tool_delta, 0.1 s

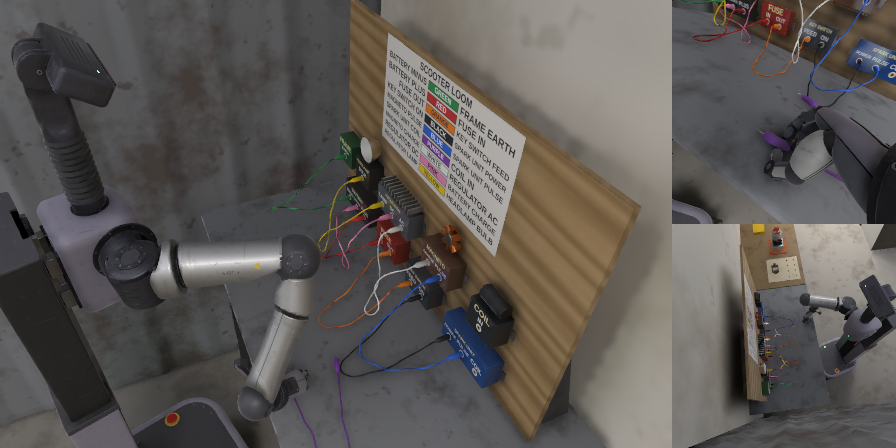R -116 1064 694, -23 86 46, 89 0 45, 12, tips 15 22 90, 15 57 91, 5 36 63, -8 33 56. Base. Camera 1062, 0 65 76, 100 0 0

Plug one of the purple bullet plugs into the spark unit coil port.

R499500501500500500501t500499500i500500500m500500500r500500500 B500500500
